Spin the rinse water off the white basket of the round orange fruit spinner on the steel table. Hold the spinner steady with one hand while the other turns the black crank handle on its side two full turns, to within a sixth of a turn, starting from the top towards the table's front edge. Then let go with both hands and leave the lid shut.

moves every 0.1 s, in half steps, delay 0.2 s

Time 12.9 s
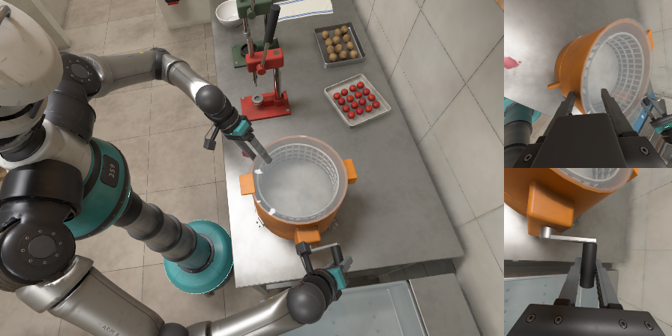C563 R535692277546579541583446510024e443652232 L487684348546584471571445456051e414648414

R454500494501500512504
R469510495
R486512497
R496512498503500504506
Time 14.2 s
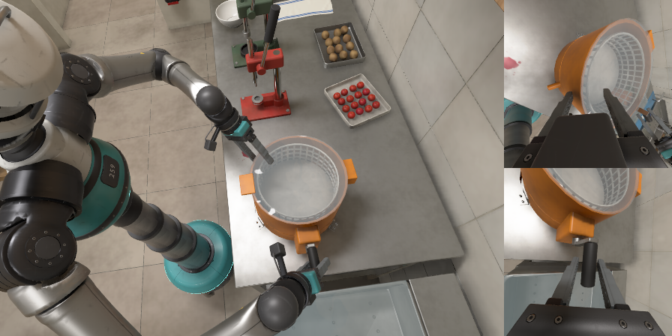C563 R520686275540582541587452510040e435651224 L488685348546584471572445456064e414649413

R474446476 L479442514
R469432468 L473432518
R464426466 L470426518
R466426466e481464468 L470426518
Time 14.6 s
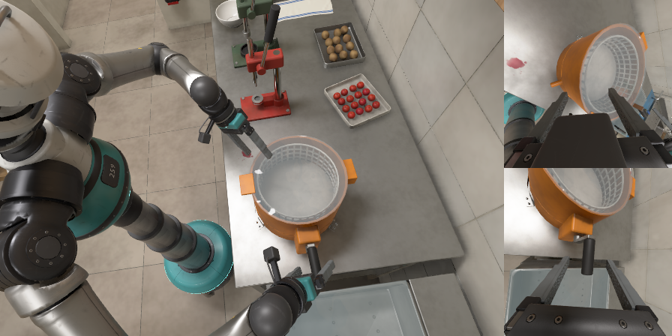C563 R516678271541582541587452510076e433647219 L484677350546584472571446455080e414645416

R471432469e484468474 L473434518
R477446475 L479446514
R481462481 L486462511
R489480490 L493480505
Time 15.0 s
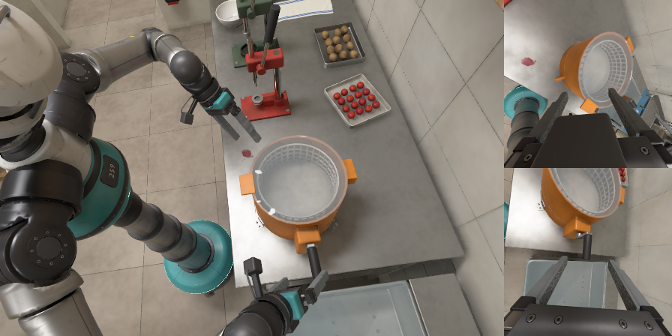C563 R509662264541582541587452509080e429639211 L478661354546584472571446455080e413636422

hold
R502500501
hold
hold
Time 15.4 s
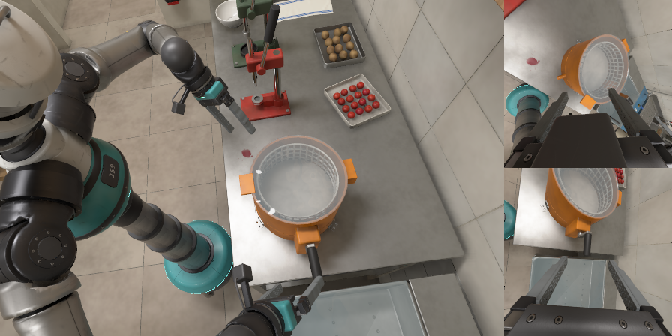C563 R506657262541582541587452510080e427635209 L476656355546584472571446455080e413633423

hold
hold
hold
hold
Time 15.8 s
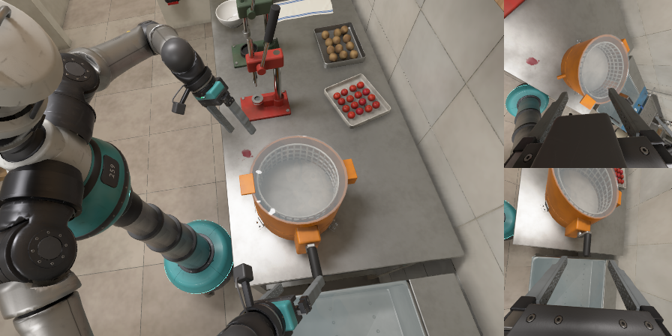C563 R507657262540582541587452510080e427635209 L476656355546584472571446455080e413633423

hold
hold
hold
hold
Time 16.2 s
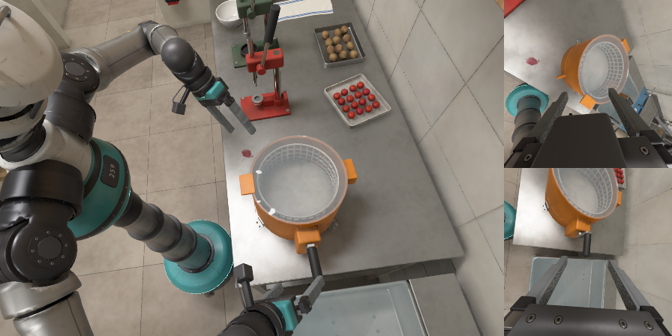C563 R507657262541582541587452510080e427635209 L476656355546584472571446455080e413633423

done
